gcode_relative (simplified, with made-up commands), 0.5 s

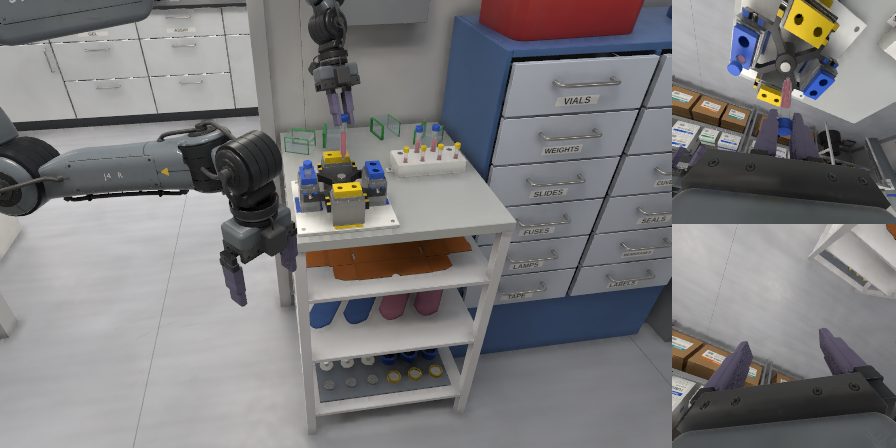R 463 14 176, 0 0 -100, 0 100 0, 94. L 239 460 235, 38 -17 -91, 40 92 0, 21. Base. Camera 915 -310 679, -54 60 -59, 74 67 -1

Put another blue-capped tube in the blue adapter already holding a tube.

T2 G91 G1 X-59.8 Y-59.7 Z-13.1 A-0.1 B-0.2 C-14.4 S0.0
